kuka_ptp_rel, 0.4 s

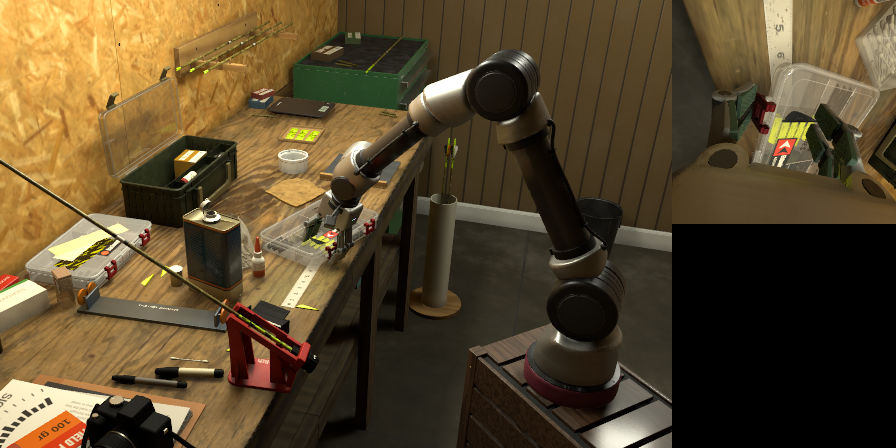R joints 55 23 112 -9 22 -73, 534 -618 40, 17 -34 -93, 40 -83 38, 76. Camera 1215 691 852, -43 -78 -46, -88 47 2

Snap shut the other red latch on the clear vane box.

PTP_REL {A1 -0.01, A2 -0.34, A3 -0.04, A4 0.22, A5 0.42, A6 -0.25}
GRIP(70.7)
